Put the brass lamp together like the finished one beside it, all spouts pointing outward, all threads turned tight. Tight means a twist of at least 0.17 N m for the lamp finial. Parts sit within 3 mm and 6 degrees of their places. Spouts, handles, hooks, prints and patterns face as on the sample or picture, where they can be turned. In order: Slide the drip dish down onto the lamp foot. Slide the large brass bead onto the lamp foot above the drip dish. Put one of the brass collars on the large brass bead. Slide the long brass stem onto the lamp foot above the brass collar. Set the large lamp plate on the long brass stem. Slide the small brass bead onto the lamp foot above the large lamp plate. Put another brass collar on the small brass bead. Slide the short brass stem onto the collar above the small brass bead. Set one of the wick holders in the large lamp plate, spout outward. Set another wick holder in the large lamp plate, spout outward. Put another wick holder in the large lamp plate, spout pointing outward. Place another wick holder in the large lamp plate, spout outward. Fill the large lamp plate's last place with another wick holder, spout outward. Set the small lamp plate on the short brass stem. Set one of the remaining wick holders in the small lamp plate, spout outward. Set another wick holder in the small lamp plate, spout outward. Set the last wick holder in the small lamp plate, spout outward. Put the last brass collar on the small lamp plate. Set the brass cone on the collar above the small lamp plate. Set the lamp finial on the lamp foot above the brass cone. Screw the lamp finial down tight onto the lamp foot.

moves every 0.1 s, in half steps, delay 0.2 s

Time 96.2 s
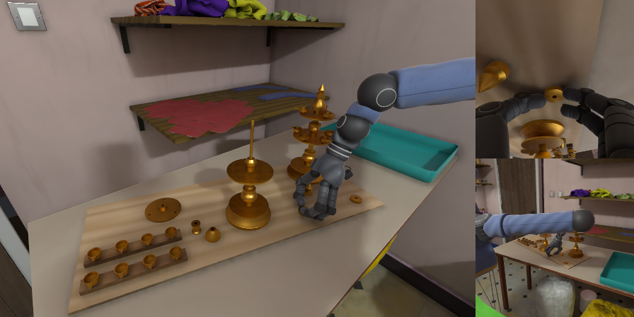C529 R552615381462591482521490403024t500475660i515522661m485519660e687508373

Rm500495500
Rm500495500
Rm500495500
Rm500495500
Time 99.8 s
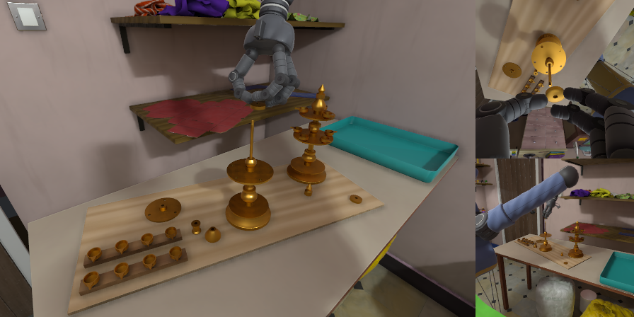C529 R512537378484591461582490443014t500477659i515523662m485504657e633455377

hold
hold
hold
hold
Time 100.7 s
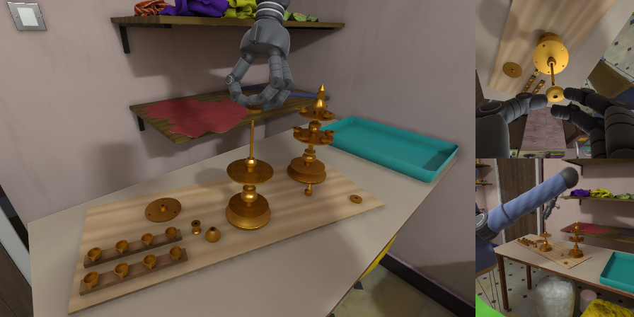C529 R512540379484591461582490443014t500477659i515523662m485504657e632458378

R495512491
R497506492
R501502496
R499502498
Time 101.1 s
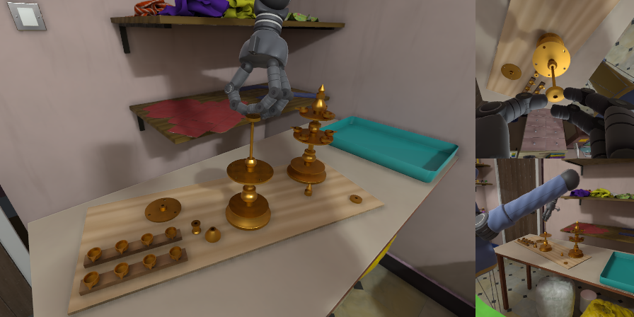C529 R511544378484591461582490443014t500477659i515523662m485504657e632460379

R499504498
R499506498
R499506496
R499504496
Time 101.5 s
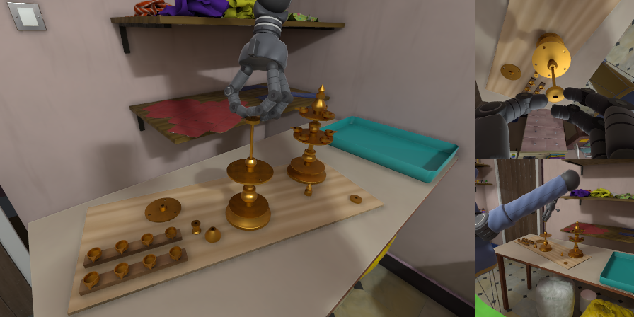C529 R511546378484591461582490443014t500477659i515523662m485504657e632460380

hold
hold
R501496496
hold
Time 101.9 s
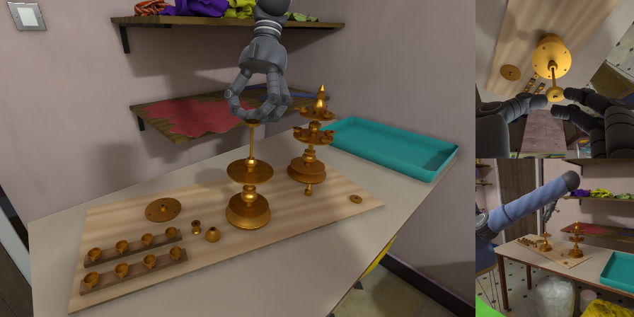C529 R511547378484591461582490443014t500477659i515523662m485504657e632461380

hold
R499516498e499508504
R499538498e501518508
R499556498e503532516
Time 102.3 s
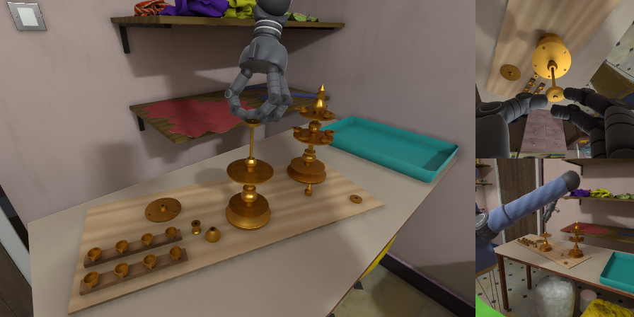C529 R511548378484591461582490443014t500477659i515523662m485504657e632461380

R499566498i500487494e500538519
R501564497e500536517
R501554497e501532515
R501540497e502526512
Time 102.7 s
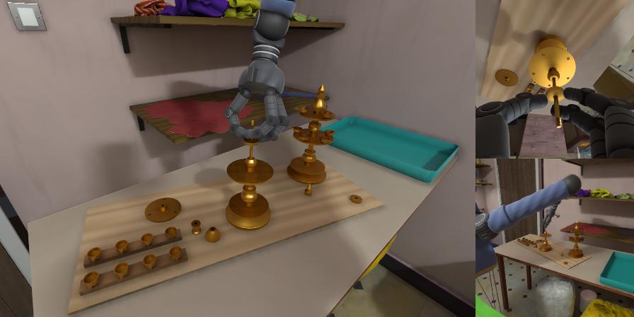C529 R511562378485591461582490443014t500477659i515523662m485504657e632468383

R501526497e501520508
R499512498e504512505
R499502498e501506502
Re501502502
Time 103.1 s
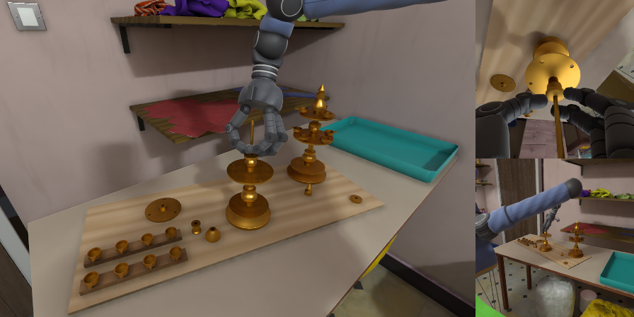C529 R511569378484591461582490443014t500477659i515523662m485504657e632471385

hold
Rt500506497i500490495m500500501
Rt500502499i500497498m500500501
Rt500499500i500501500m500501500
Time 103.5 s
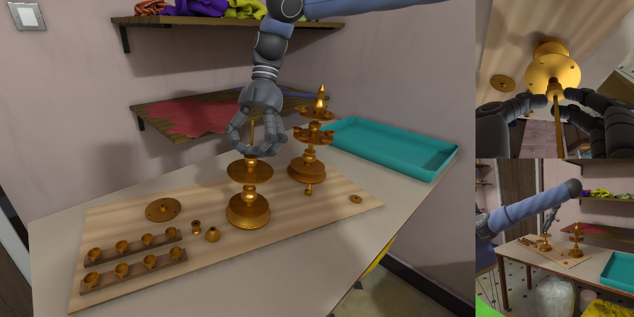C529 R511569378484591461582490443014t500477659i515523662m485504657e632471385

Rt500498500i500502500m500502499
Rt500496500i500504500m500504499
Rt500495500i500505500m500505500
Rt500489501i500511500m500521502
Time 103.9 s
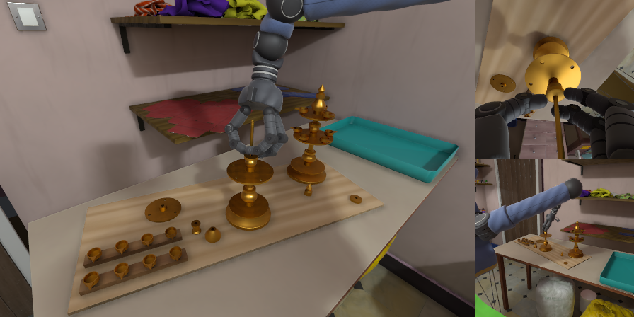C529 R511569378484591461582490443018t500475659i515525661m485506657e632471385

Rt500492501i500508499m500523502
Rt500495500i500503499m500523502
Rt500500499i500499499m500511501
R499498496m500504501
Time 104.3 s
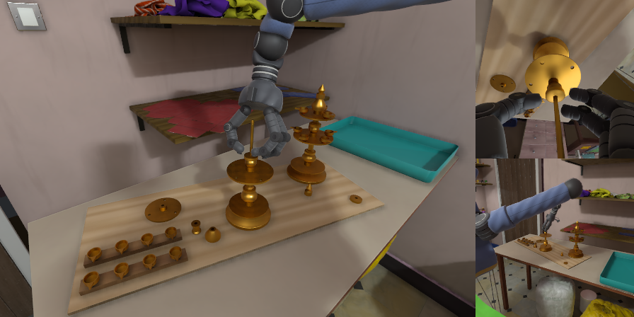C529 R511569378484591461582490443042t500466660i515534661m485528659e632471385

Rt500501499m500500501
hold
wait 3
R503484503t500501500
R506470506t500506498i500495498m500496498
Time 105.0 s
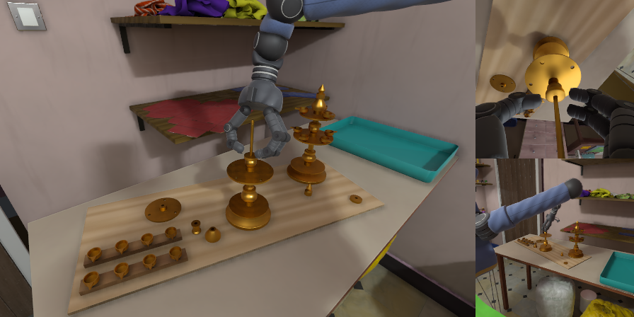C529 R511569378484591461582490443043t500467658i515532660m485532660e632471385

R503460490500492500500t500504500i500496500m500497500
R493458469499478498500t500505499i500496499m500496499
R477468442499454496500t500510496i500491497m500491497e423448485
R466482421497434497500t500500499i500498500m500499500
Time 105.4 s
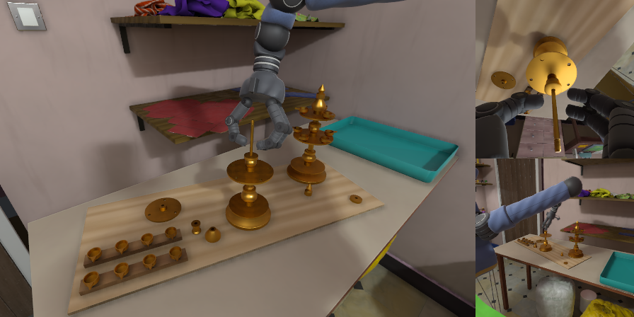C529 R511561375489591459588490453033t500472658i515528660m485528659e630467383

R459496419497428497500t500497502i500501501m500500501e363450479
R462508429499428496500i500503502e356454471
R464522447499430496500m500501501
R464532464501432496500
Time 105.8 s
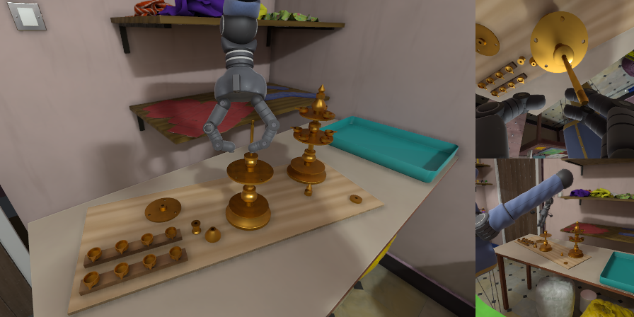C529 R504561361511590458599487499032t500472658i515526660m485527659e602455378

R462540477501434496500
R463546492501434496500
R468550505501432497500
R467554508503428497500
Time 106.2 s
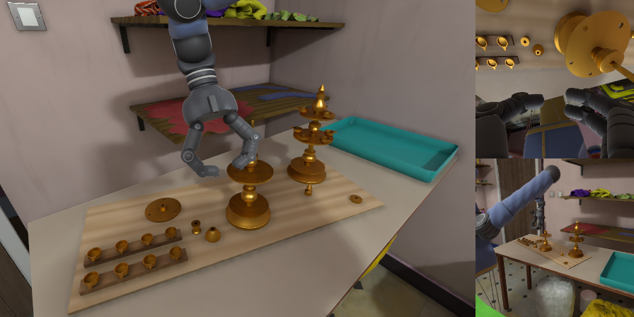C529 R496570356533589469587485548033t500471659i515527660m485527660e570447367

R462558507503424497500e368492422
R457562505503420497500
R455568503506418498500e393518438
R456576503506422500500e414530456
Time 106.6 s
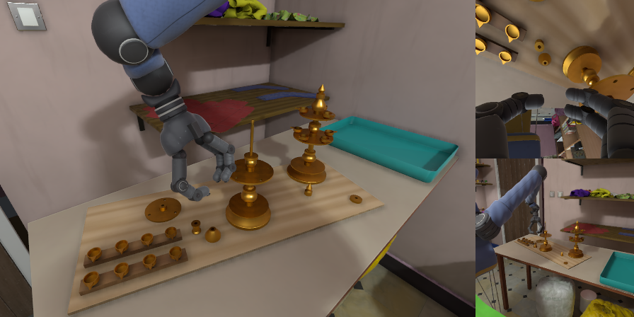C529 R488583359547588492547483587033t500471659i515527660m485527660e542445351

R463582503504428501500
R473578501503448501500
R485568499503476501500
R496544499
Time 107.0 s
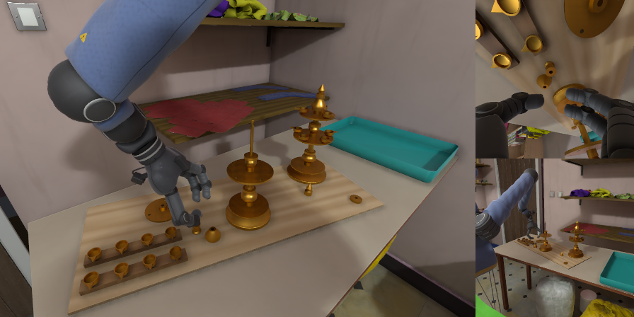C529 R480600361545587518498481598033t500471659i515527660m485527660e525452343

R499518498
hold
hold
R499500498501500502500
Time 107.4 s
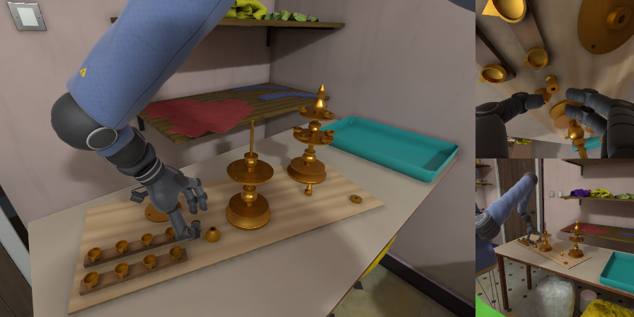C529 R480606361545587520496480598033t500471659i515527660m485527660e523456344

R499518498e500530523
R499534498e499552539
R499536498e496546529
R499524498e492530513
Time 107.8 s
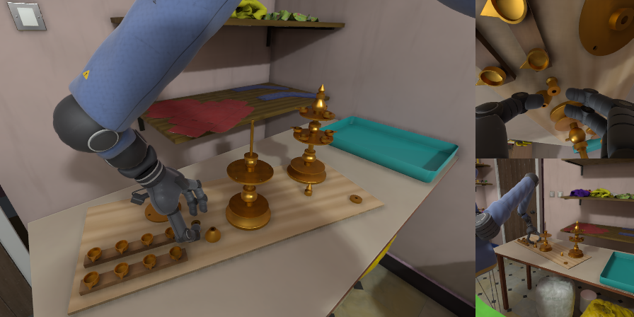C529 R479610361544588520496480598033t500471659i515527660m485527660e524461348

R501510496e493516505
hold
hold
hold
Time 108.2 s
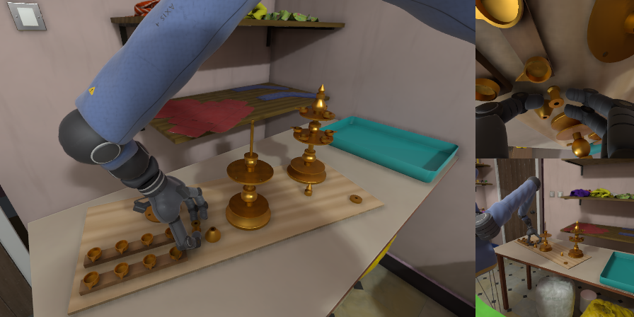C529 R480614361544588520496480598033t500471659i515527660m485527660e523464349

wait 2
Rt500506500i500495500m500495500
hold
Ri500495500
Rt500503500i500495500m500495500
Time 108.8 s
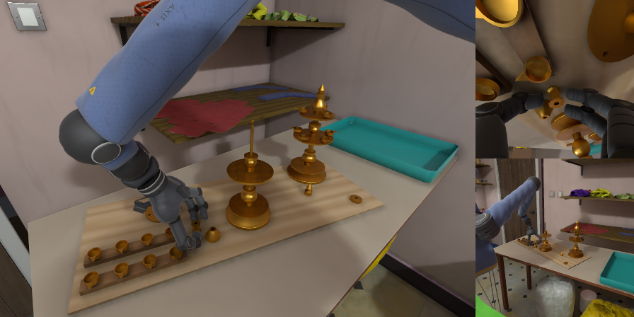C529 R480614361544588520496480598029t500474659i515525660m485525660e523464350

Rt500502500i500495500m500495500
Rt500503500i500495500
Rt500503500i500495500m500495500
Rt500504500i500495500m500495500
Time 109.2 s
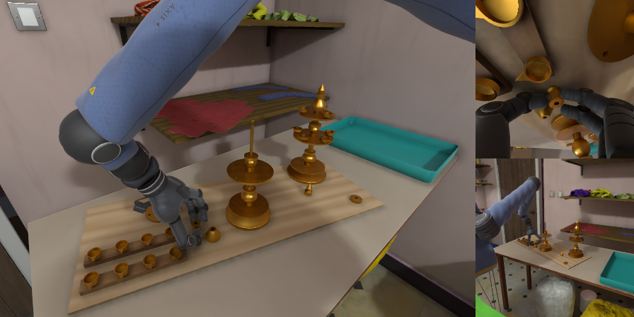C529 R480614361544588520496480598018t500478659i515519660m485519660e523464350

Rt500504499i500495500
Rt500504499i500495500m500495500
Rt500499500i500501500m500495501
Ri500501499m500495500
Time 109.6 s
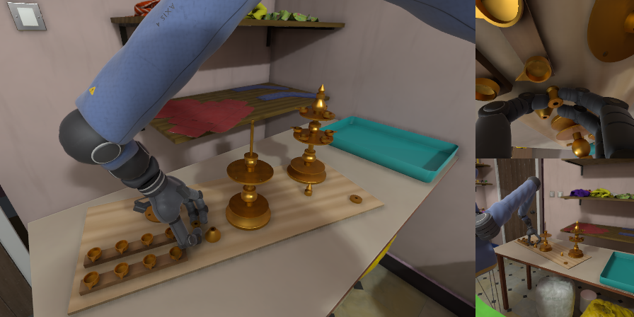C529 R480614361544588520496480598010t500481659i515514660m485514660e523464350

Rt500503498i500497498m500499499
Rt500508496i500493497m500498497
Rm500498497
Ri500493498m500496498
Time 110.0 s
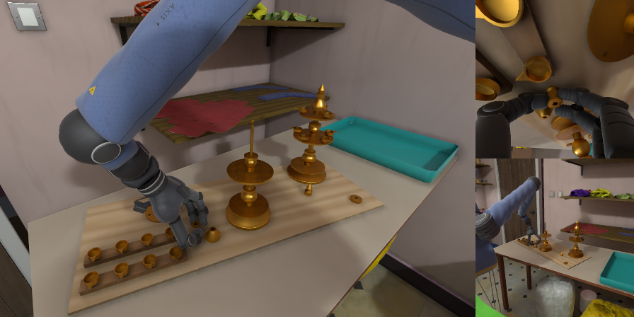C529 R480614361544588520496480598009t500481659i515514660m485511660e523464350

R499492498t500507496i500493497
R499482498t500508496i500492497m500496499
R499472498i500491496
R499468496t500509495i500490496
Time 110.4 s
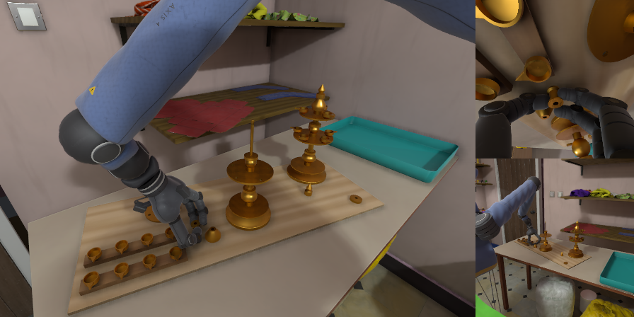C529 R480613362544588520496480598006t500483658i515514660m485509658e523463349

R499474496
hold
R499496498t500509495i500489495
hold
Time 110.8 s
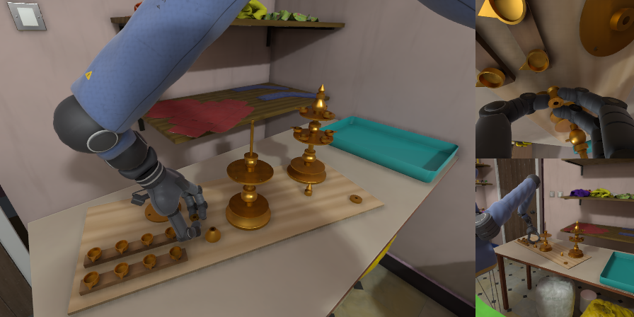C529 R479608361544588520496480598005t500483659i515514660m485508658e525460348

Rt500510495
R501482497500504500500t500510494
R504456501500512500500i500488494
R511428507500532500500t500510494
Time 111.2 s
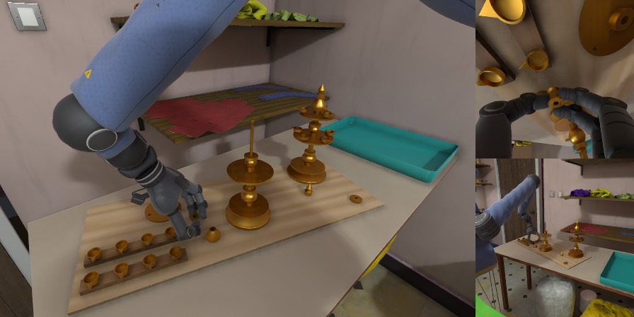C529 R479608361544588520496480598005t500483659i515514660m485508658e525459348

R522410515501558502500e548472521
R529406522499574503500t500511493i500487493m500498499e554462515
R529406522498582501500e561468523
R528410518500584500500e564472526
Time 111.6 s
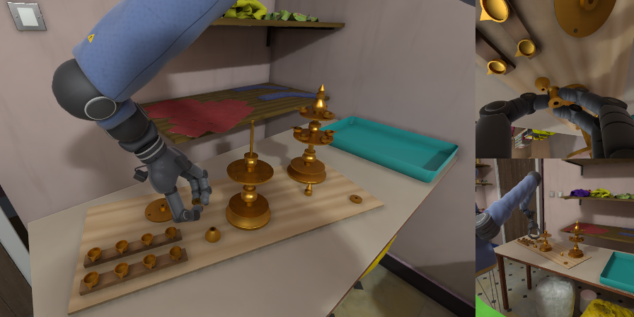C529 R483592363547588506527480594005t500483659i515514660m485508658e536451351

R525418517500584500500e575478533
R526420514500584500500e589486542
R524418513501584502500e603480540
R522422509501580502500e612484541
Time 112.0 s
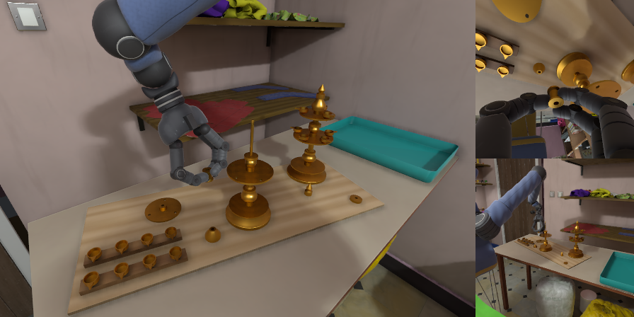C529 R489574367540589478577480560005t500483659i515514660m485507658e555445358

R523424505500574500500e618498545
R524430506500570500500m500499500e622506544
R529432511500568500500e630510538
R536430513500568500500e637516534
